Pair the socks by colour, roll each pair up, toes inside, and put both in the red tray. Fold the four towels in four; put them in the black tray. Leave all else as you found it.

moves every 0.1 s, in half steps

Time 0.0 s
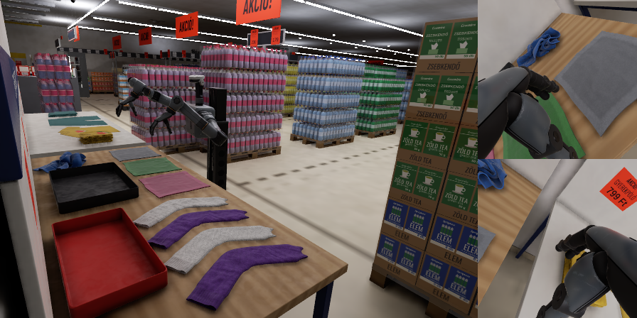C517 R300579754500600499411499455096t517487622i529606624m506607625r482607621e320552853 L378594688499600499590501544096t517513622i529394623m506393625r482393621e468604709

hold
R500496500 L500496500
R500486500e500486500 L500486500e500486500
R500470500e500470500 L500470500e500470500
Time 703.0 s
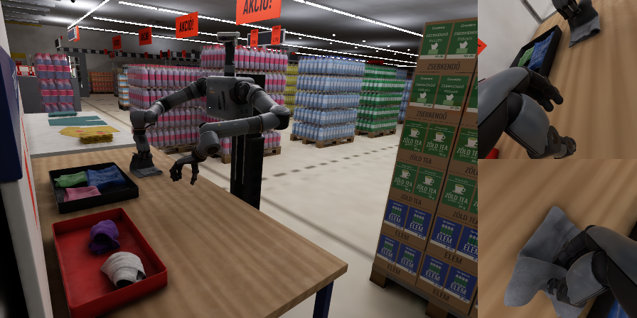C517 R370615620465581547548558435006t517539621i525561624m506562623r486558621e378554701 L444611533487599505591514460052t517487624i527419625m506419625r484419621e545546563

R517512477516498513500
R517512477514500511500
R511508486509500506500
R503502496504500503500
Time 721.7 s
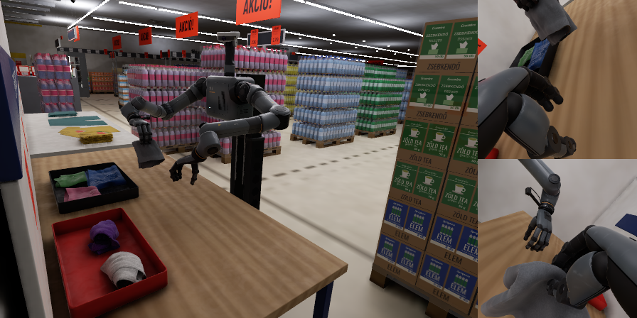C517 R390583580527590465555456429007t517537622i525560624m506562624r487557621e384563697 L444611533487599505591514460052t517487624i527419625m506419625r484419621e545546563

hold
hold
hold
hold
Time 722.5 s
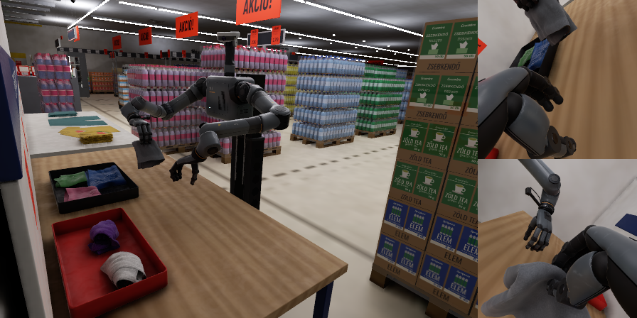C517 R390583580527590465555456429007t517537622i525560624m506562624r487557621e384563697 L444611533487599505591514460052t517487624i527419625m506419625r484419621e545546563

hold
hold
hold
B504500500
B516500500
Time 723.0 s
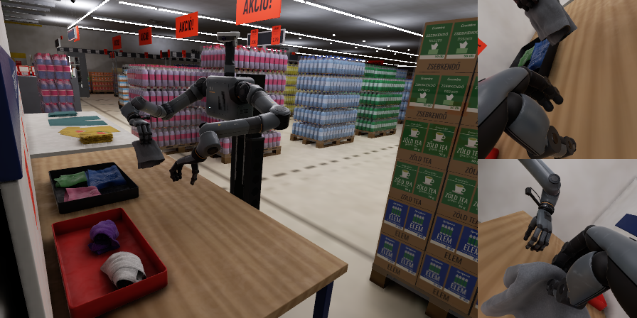C517 R390583580527590465555456429007t517537622i525560624m506562624r487557621e384563697 L444611533487599505591514460052t517487624i527419625m506419625r484419621e544546562

B531500500
B543500500
B550500500
B549500500
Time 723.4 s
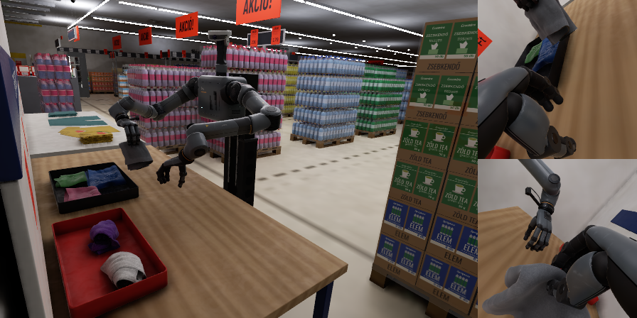C517 R376584569527590465555456429007t517537622i525560624m506562624r487557621e370563686 L430611522487599505591514460052t517487624i527419625m506419625r484419621e531546552

B541500500
B527500500
B511500500
hold
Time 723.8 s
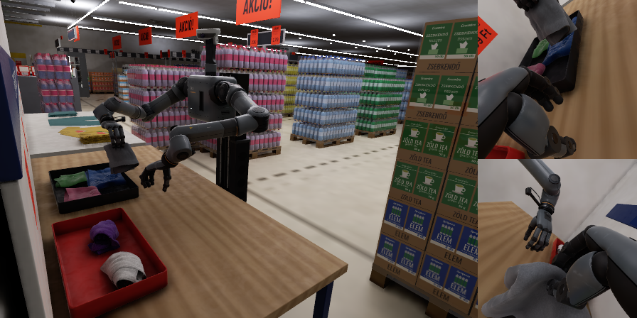C517 R365584561528590466555456429007t517537622i525560624m506562624r487557621e360563678 L419611514488599506591514460052t517487624i527419625m506419625r484419621e521546544

hold
R504498503
hold
hold
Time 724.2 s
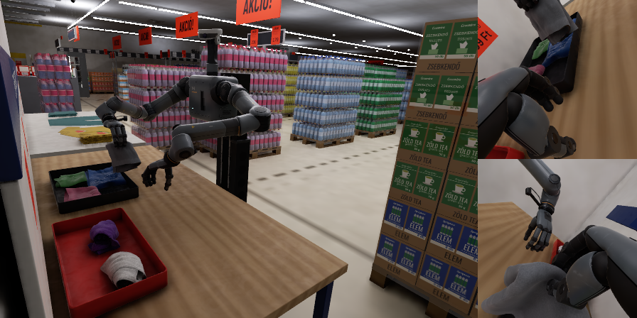C517 R366583562527590465555456429007t517537622i525560624m506562624r487557621e361563679 L421611515487599505591514460052t517487624i527419625m506419625r484419621e521546544

hold
hold
hold
hold
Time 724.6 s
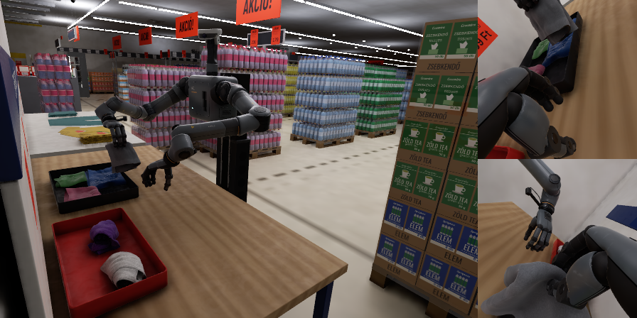C517 R366583562527590465555456429007t517537622i525560624m506562624r487557621e360563679 L421611515487599505591514460052t517487624i527419625m506419625r484419621e521546544

hold
hold
hold
hold
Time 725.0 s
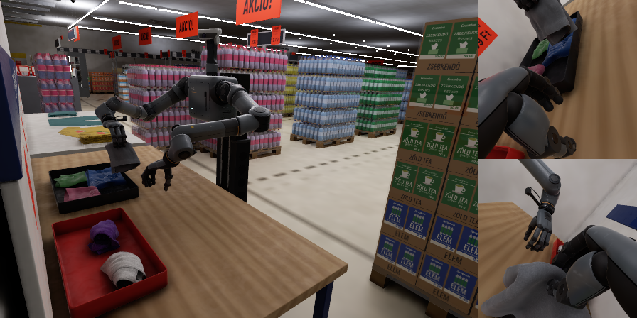C517 R366584562527590465555456429007t517537622i525560624m506562624r487557621e360563679 L420611515487599505591514460052t517487624i527419625m506419625r484419621e521546544

hold
hold
hold
R504502482
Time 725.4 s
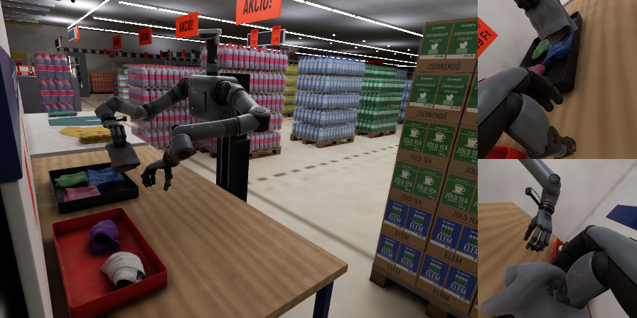C517 R366584562527590465555456429007t517537622i525560624m506562624r487557621e360563679 L420611515487599505591514460052t517487624i527419625m506419625r484419621e521546544

R506504462498500498500
R507504455496500497500
R507504455
R507504455498500500500
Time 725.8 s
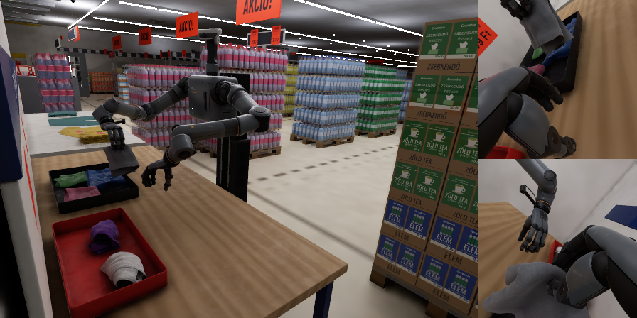C517 R368585553529589464555454430007t517537622i525560624m506562624r487557621e362562670 L420611515487599505591514460052t517487624i527419625m506419625r484419621e521546544

R507502457496500499500
R507502457
R505504456498502498500
R505504454496502497500
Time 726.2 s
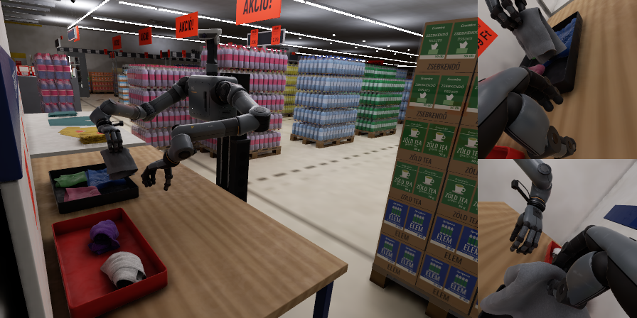C517 R369586543530588463554452431007t517537621i525560624m506562624r487557621e365560660 L420611515487599505591514460052t517487624i527419625m506419625r484419621e521546544

R505502454
R507502457498500500500
R506502460498500500500
R503502476498500500500
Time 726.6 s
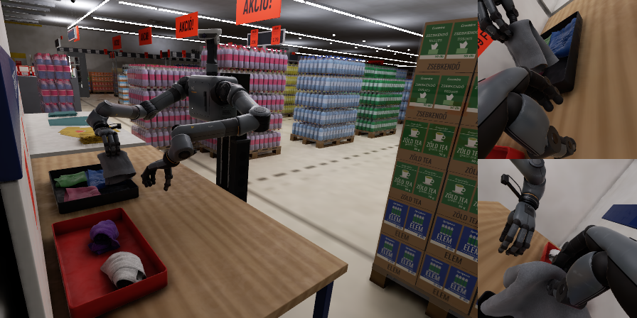C517 R371586533531587461554451432007t517537621i525560624m506562624r487557621e370555650 L420611515487599505591514460052t517487624i527419625m506419625r484419621e521546544

R502500492
hold
hold
hold
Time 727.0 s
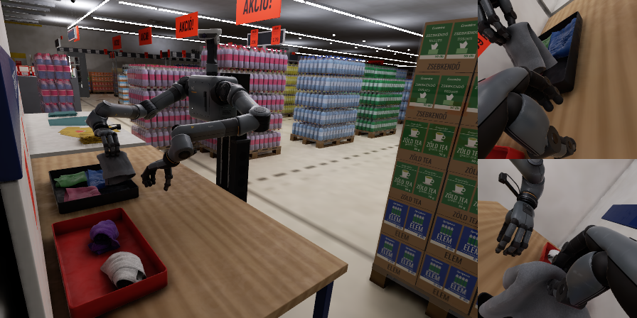C517 R371586532531587461554450432007t517537621i525560624m506562624r487557621e370555649 L420611515487599505591514460052t517487624i527419625m506419625r484419621e521546544

hold
hold
hold
hold
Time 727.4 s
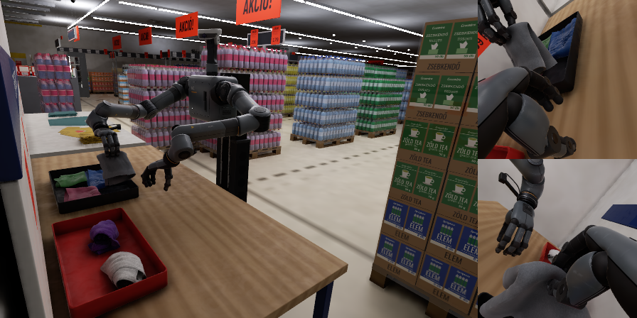C517 R371586532531587461554450432007t517537621i525560624m506562624r487557621e370555649 L420611515487599505591514460052t517487624i527419625m506419625r484419621e521546544

hold
hold
R500500500
R500502500
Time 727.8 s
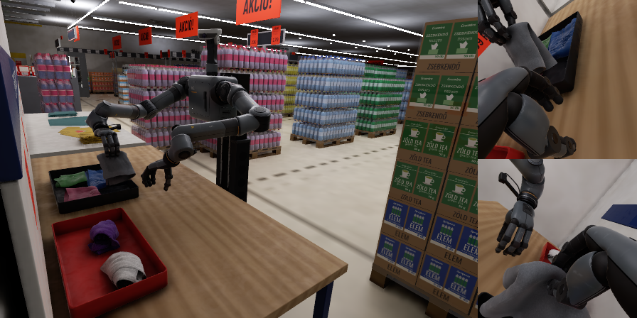C517 R371586532531587461554450432007t517537621i525560624m506562624r487557621e370555649 L420611515487599505591514460052t517487624i527419625m506419625r484419621e521546544

R498514500496500497500
R496526499495500497500
R496532501495500497500
R496532501496500497500
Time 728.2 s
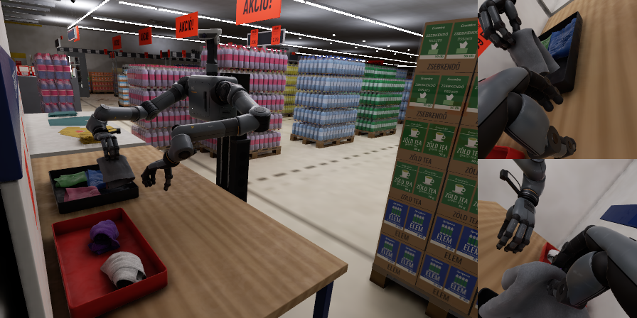C517 R370591532532585459553447433007t517537621i525560624m506562624r487557621e372556648 L420611515487599505591514460052t517487624i527419625m506419625r484419621e521546544

R493532503498500498500
R495528503498500498500
R495526505
R494526507
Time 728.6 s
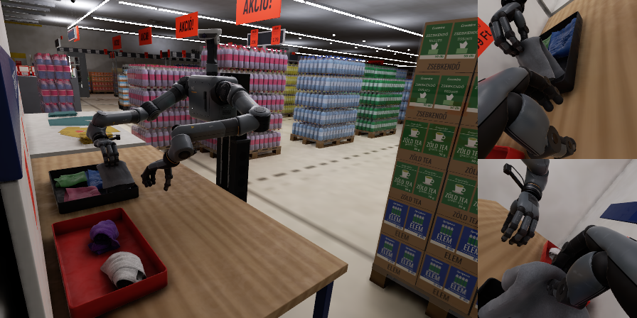C517 R369598533534584458552446434007t517537621i525560624m506562624r487557621e374556646 L420611515487599505591514460052t517487624i527419625m506419625r484419621e521546544

R494524509
R494524511
R489522514
R487520516502500502500
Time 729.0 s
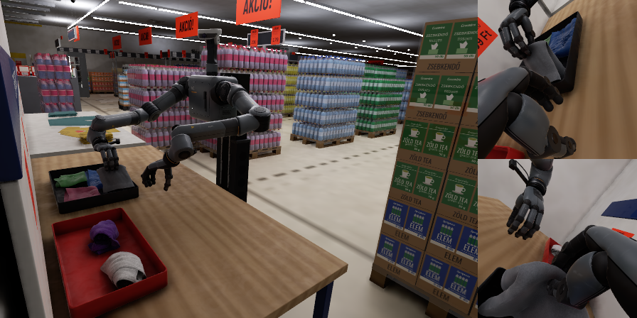C517 R367603535534584458552446434007t517537621i525560624m506562624r487557621e375557646 L420611515487599505591514460052t517487624i527419625m506419625r484419621e521546544

R484518519504500503500
R486518520504500503500
R486520520504500503500
R486520518504500503500
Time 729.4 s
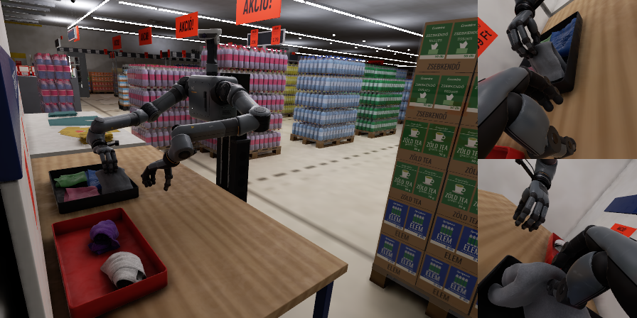C517 R364607539532586460553449432007t517537621i525560624m506562624r487557621e374559648 L420611515487599505591514460052t517487624i527419625m506419625r484419621e521546544

R489520516505500503500
R489520516505500505500
R489518514505500505500
R489518514507500506500
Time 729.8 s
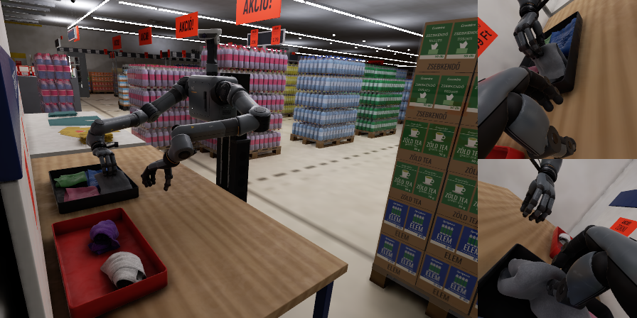C517 R361612542529588463554453430007t517537622i525560624m506562624r487557621e373559650 L420611515487599505591514460052t517487624i527419625m506419625r484419621e521546544

R489520514509500506500
R491520514509500508500e491496502
R491520512511500508500e491494504
R491516512511500508500
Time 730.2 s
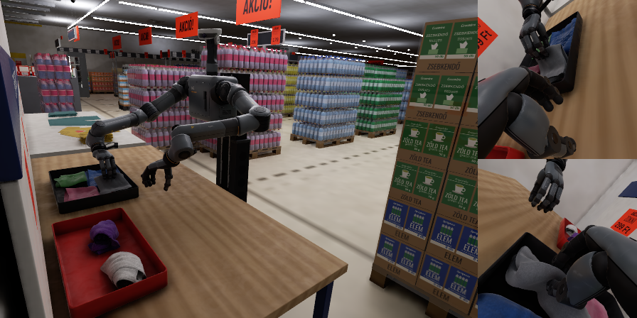C517 R359617546524592470557461427007t517537622i525560624m506562624r487557621e372558650 L420611515487599505591514460052t517487624i527419625m506419625r484419621e521546544

R494510507t501510497
hold
Ri499492498m500497499
hold
R500500500
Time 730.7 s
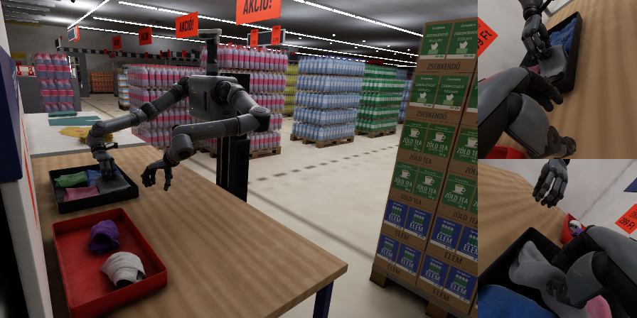C517 R358618546522593472558464426007t517536622i525559624m506561624r487557621e372559650 L420611515487599505591514460052t517487624i527419625m506419625r484419621e521546544

R502510498505500503500i499491497m500496499r500498500
R505518497511500508500t501511496
R505520495511500508500
R505518497511500508500
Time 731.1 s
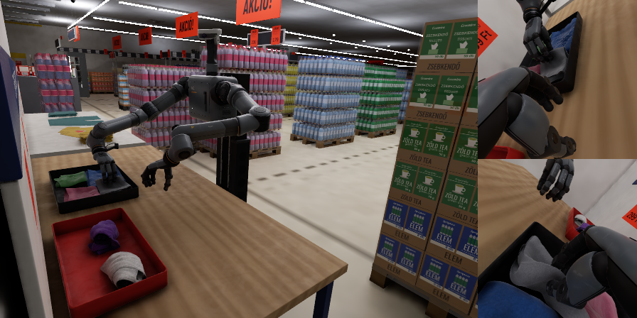C517 R358621546518596477559471425007t517536622i525559624m506561624r487556622e373557647 L420611515487599505591514460052t517487624i527419625m506419625r484419621e521546544

R503514496509500508500
R503512496509500508500
R503512496509500508500t501512496
R505510497507500506500
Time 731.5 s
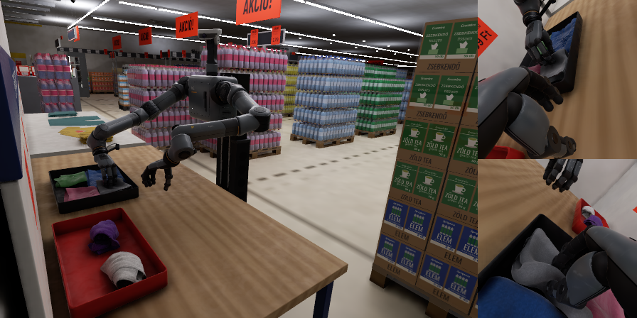C517 R359624545512598484560479423007t517535622i525558624m506560624r487555622e375555644 L420611515487599505591514460052t517487624i527419625m506419625r484419621e521546544

R505510497507500506500
R502510498507500506500
R502506498
hold
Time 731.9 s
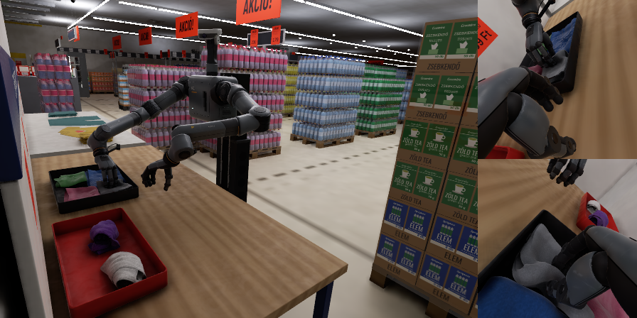C517 R359625545509599488561485422007t517535622i525558624m506560624r487555622e377554641 L420611515487599505591514460052t517487624i527419625m506419625r484419621e521546544

hold
R497500504
R494500509502500500500
R492500511
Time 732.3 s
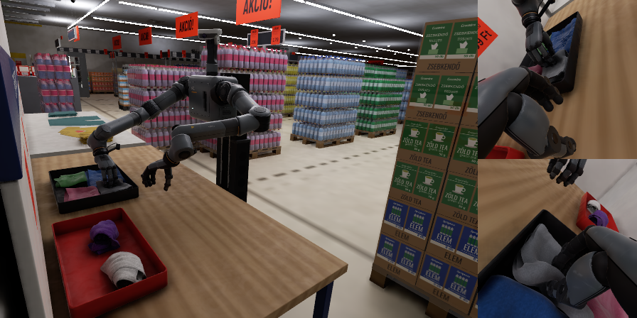C517 R359625546509599488561485422007t517535622i525558624m506560624r487555622e376554642 L420611515487599505591514460052t517487624i527419625m506419625r484419621e521546544

R494498511502500500500
R496496507
hold
R500500500
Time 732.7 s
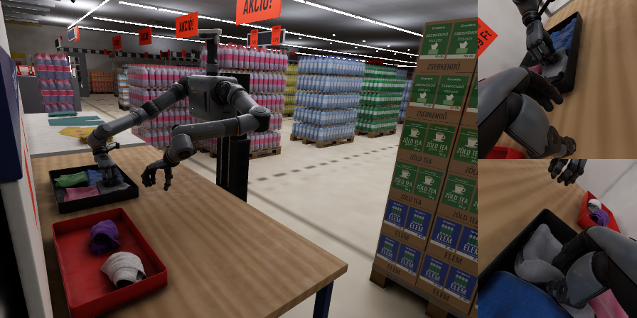C517 R358625547509599489561486422007t517535622i525558624m506560624r487555622e375555645 L420611515487599505591514460052t517487624i527419625m506419625r484419621e521546544

hold
hold
hold
R500500502
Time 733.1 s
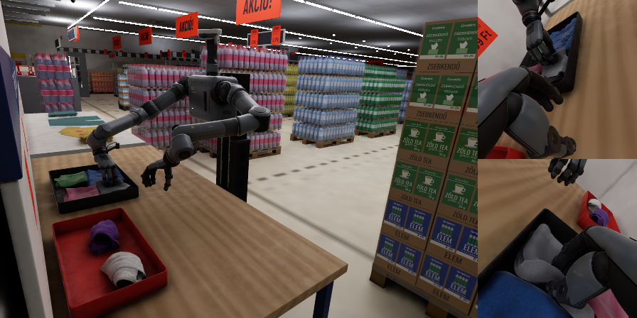C517 R358625547509599489561486422007t517535622i525558624m506560624r487555622e375555644 L420611515487599505591514460052t517487624i527419625m506419625r484419621e521546544

hold
R498500502502500502500t501511497i499493498
R498500502t501510497
R497498504t501507498i500496499m500499500r500501499
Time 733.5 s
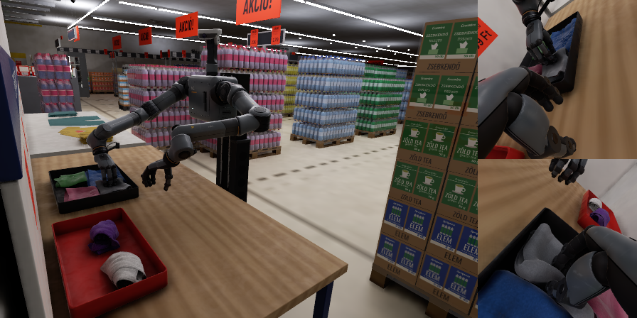C517 R358625547508599490561487422008t517535623i524558624m506560624r487555622e375555645 L420611515487599505591514460052t517487624i527419625m506419625r484419621e521546544

R497498504502500500500t501500500i500501500m500501501r500505500
Rt500495501i501506500m500504501r499509500
R500498502502500502500m500503500r499507500
R497498504504500503500t500492500i501509500m500507500r499508500
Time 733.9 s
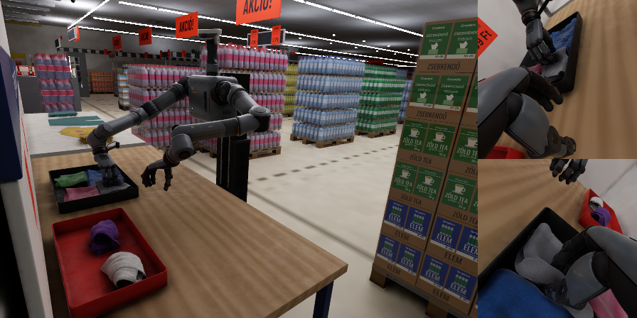C517 R357625548507599491561489422016t517531624i525563624m506564624r486563621e374556646 L420611515487599505591514460052t517487624i527419625m506419625r484419621e521546544

R497498504504500503500t500496500i500503500m500502500r500502500
R500496502504498503500t500493500i501506500m500506500r499506500
R499498504504500503500t500498500i500502500m500502500r500503500
R497496504504500503500t500493500i501506500m500507500r499507500
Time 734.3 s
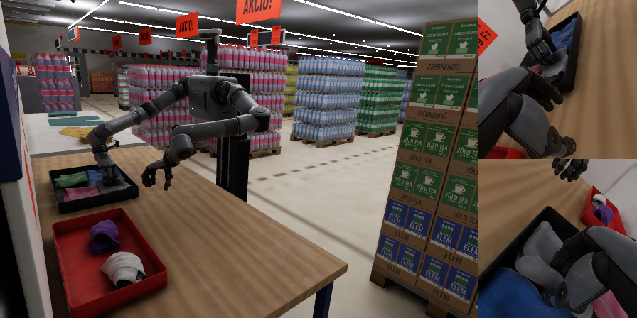C517 R357624549505600494561492421027t517525623i526569624m506569624r485569621e374555646 L420611515487599505591514460052t517487624i527419625m506419625r484419621e521546544

R497496504504500503500t500498500i500502500m500502500r500502500
R497494504t500493500i501506500m500507500r499507500
R497494505502500502500t500497500i500502500m500502500r500502500
R495490505500500500500t500495500i500504500m500504500r500505500
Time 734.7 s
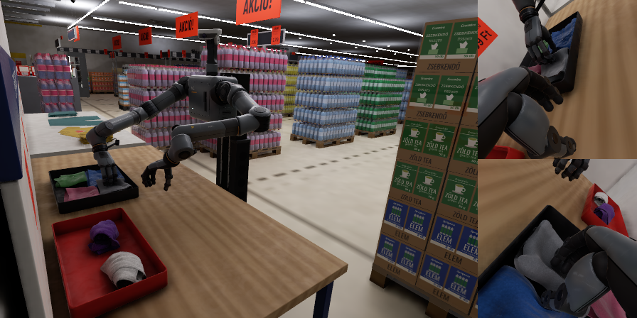C517 R356623550503600496562495421037t517520623i526574624m506574625r485574621e372555647 L420611515487599505591514460052t517487624i527419625m506419625r484419621e521546544

R497484505r500501500
R496478507496500497500t500497500i500503500m500503500r500502500
R494472507495500495500t500497500r500502500
R494464507491500492500t500498500
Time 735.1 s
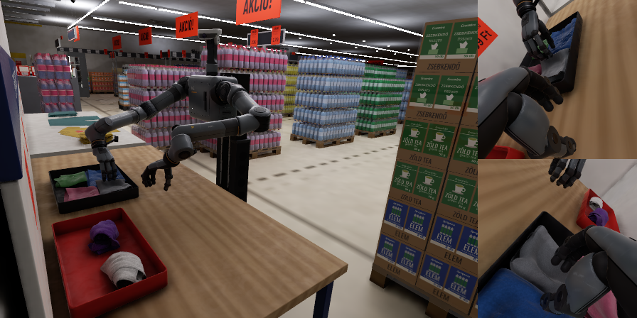C517 R355617551506600492561490422043t517517623i526577624m506577625r485577621e370556651 L420611515487599505591514460052t517487624i527419625m506419625r484419621e521546544

R494460507491500492500i500501500
R494456509489500492500
R494458507489500492500
R497474505493500494500
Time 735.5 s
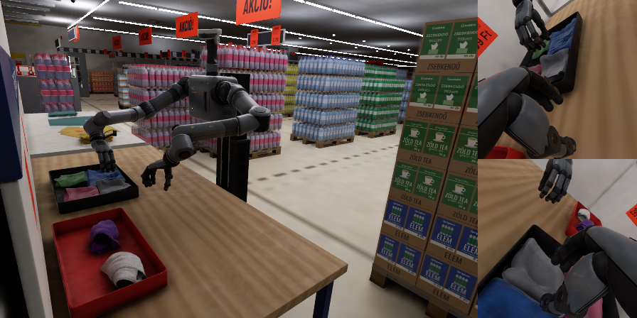C517 R354608552512598485560481423044t517516623i526577624m506577625r485578621e366557657 L420611515487599505591514460052t517487624i527419625m506419625r484419621e521546544

hold
hold
hold
hold
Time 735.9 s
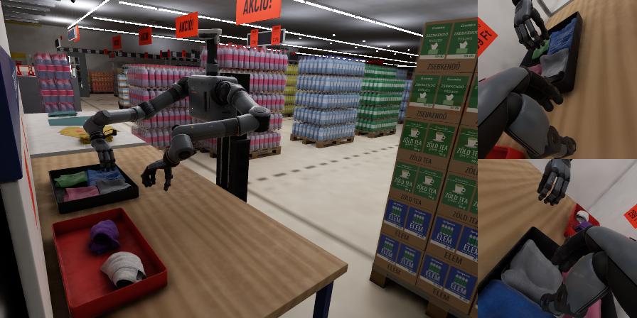C517 R354608552512598485560480423044t517516623i526577624m506577625r485578621e366557657 L420611515487599505591514460052t517487624i527419625m506419625r484419621e521546544

R497484514500502500500t500497500i500503500m500503500r500503500 L504494503t500502500i500498500m500498500r500498500
R495468525500504500500e477500540 L505488505m500497500
R495462534498504500500t500494500i501506500m500506500r499506500 L505484505t500504500i500496500m500496500r500496500
R495464536498504498500t500498500i500502500m500502500r500502500 L507484506502500502500t500502500i500498500m500498500r500498500
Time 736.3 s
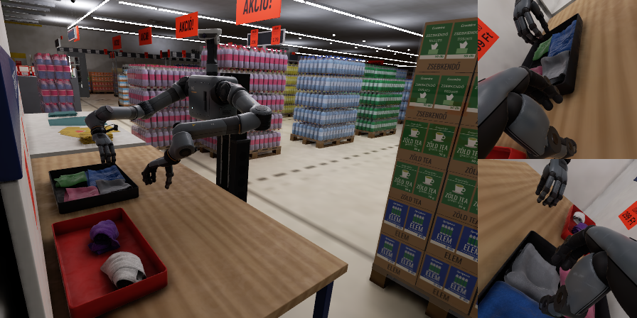C517 R353602558512598483558480421053t517512623i527582625m506582625r484582621e362558664 L421608516487599505591514460057t517490624i527416625m506416625r484416621e522544545

R492468537500504498500t500493500i501506500m500506500r499506500 L507486506t500505500i500495500m500496500r500495500
R492470539500504500500t500498500i500501500m500502500r500502500 L505488505t500502500i500498500m500498500r500498500
R493476542500504500500t500493500i501506500m500507500r499507500 L507488506t500506500i500495500m500494500r500495500
R493482545500504498500t500498500i500501500m500501500r500501500 L507486506t500502500i500498500m500497500r500498500
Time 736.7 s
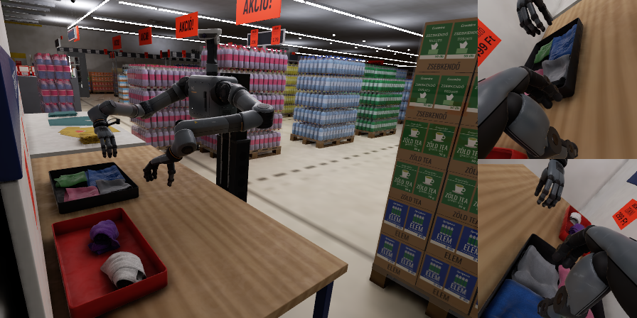C517 R351596566511598483556480419062t517507623i527586625m506587625r484587621e359559675 L423606517486599506591515460066t517494624i527412625m506412625r484412621e524542545

R490486549500506498500t500493500i501507500m500506500r499506500 L507486506502500502500t500506500i500495500m500495500r500495500
R490490549500506500500t500498500i500502500m500501500r500501500 L507488507t500503500i500498500m500498500r500497500
R491492551500504500500t500493500i501507500m500507500r499507500 L507488507t500505500i500495500m500495500r500495500
R491490555500504500500t500498500i500501500m500502500r500502500 L507488506500502500500i500497500m500497500r500497500
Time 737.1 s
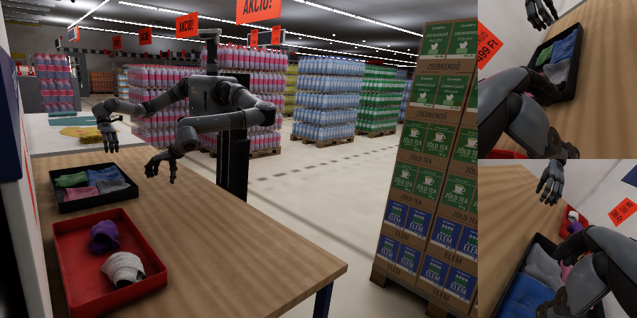C517 R349593578511598482552479417073t517502624i528591625m506591625r483592622e357560687 L424603518485599507590516460075t517499624i528408625m506408625r483408621e527540546

R488492559500506498500t500494500i501506500m500507500r499506499 L509488508t500505500i500495500m500495500r500495500
R487492561500506498500t500498500i500502500m500502500r500502499 L507488507502502502500t500503500r500497500
R487492563500506500500t500494500i501506500m500506500r499506500 L506488509t500504500i500495500m500495500r500495500
R487494565502506500500t500498500i500502500m500502500r500502500 L508488510
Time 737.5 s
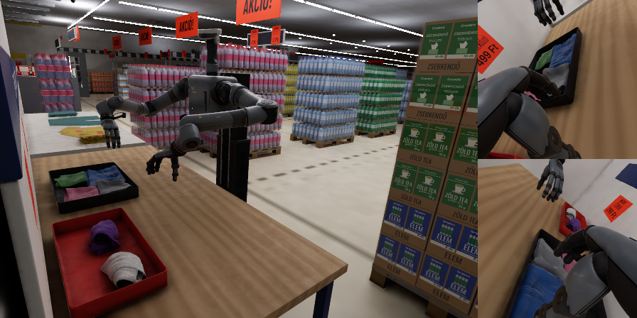C517 R346591591510598481548479415083t516497624i528596625m506596625r483597621e358561700 L426600520484598507590518459084t516504624i528403625m506403625r483403621e529538547

R488494567502506500500t500495500i501505500m500506500r500505500e505488564 L509488508500502502500t500504500i500496500m500496500r500496500
R487494571500506498500t500498500i500502500m500503500r500502500e507484567 L508488510m500497500r500497500
R485496572500506498500t500495500i500505500m500505500r500505500 L506488509502502502500t501504500i500497500m500496500r500496500
R484496576500506500500i500502500 L506490509i500498500
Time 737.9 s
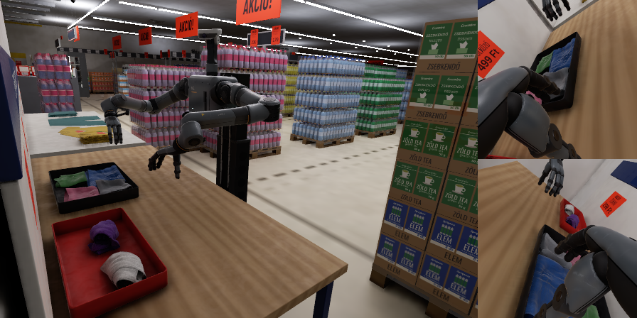C517 R343590607509598481544479413092t516492623i529602625m506601625r483601621e360558715 L427598522483598508589519458093t517508623i529398625m506398625r482398621e531536548

R484496578500506500500t501496499i500504499m500505500r500505500 L508490512502502500500t500504499i500497499m500496500r500496500
R483498580500506500500i500502500m500502500r500503500 L508488512502504502500t500502500m500498500r500498500
R483498582502506498500t501496499i500504499m500504500r500505500 L508488510t500504499i500496499m500496500r500496500
R483500580502506498500t500497499r500503500 L508490510
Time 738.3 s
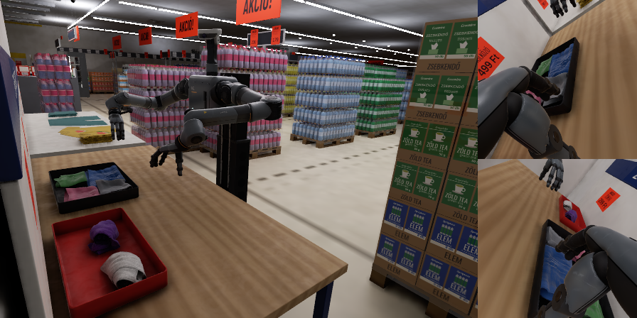C517 R339590625508598481539479410096t517489622i529605624m506605625r482606621e365554730 L429595524482598509588520456096t517511622i529398625m506395625r482394621e533534549

R490500549 L505496507500502500500
R497500516 Le498492498
Ri500501500
hold
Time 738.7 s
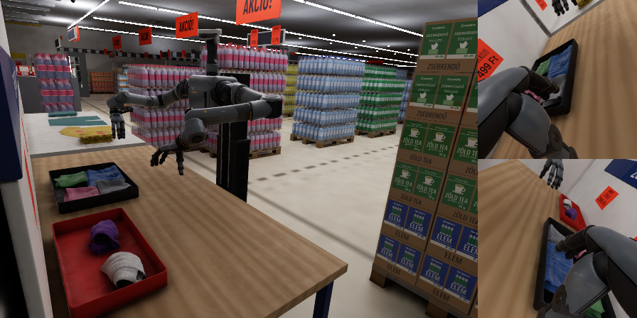C517 R338590629508598481539479410096t517487622i529605624m506606625r482607621e367552735 L429595525482598509587520456096t517513622i529396624m506393625r482393621e533532549

L500498500
hold
R502500502
hold
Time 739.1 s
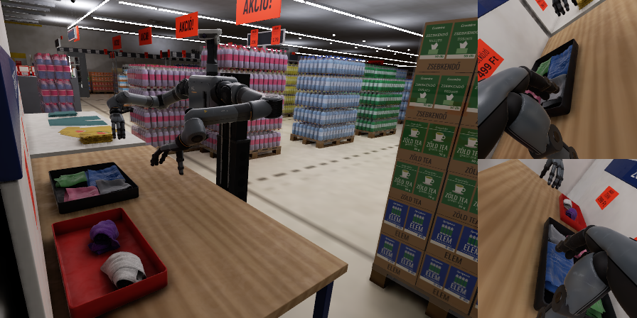C517 R339590629508598481539479410096t517487622i529605624m506606625r482607621e367552735 L430595525482598509587520456096t517513622i529396624m506393625r482393621e533532549

R502500500
hold
hold
hold
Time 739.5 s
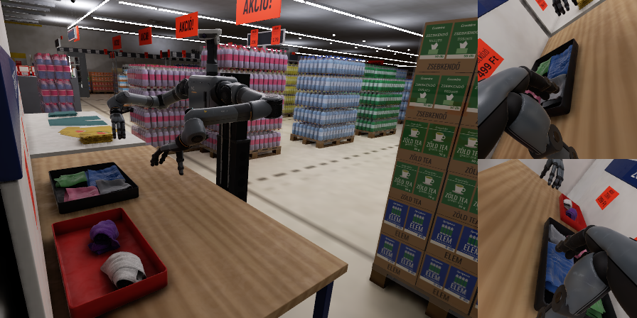C517 R339590629508598481539479410096t517487622i529605624m506606625r482607621e368552735 L430595525482598509587520456096t517513622i529396624m506393625r482393621e533532549

hold
hold
hold
hold
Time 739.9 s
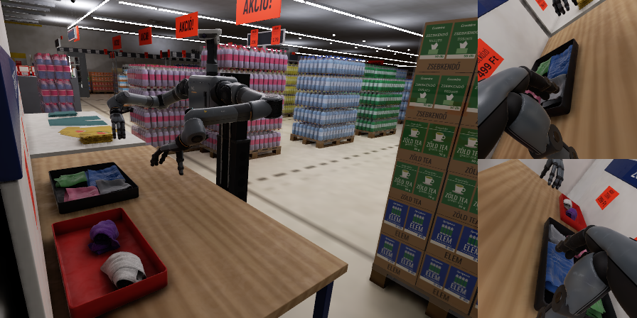C517 R339590629508598481539479410096t517487622i529605624m506606625r482607621e368552735 L430595525482598509587520456096t517513622i529396624m506393625r482393621e533532549

hold
hold
hold
hold
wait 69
done
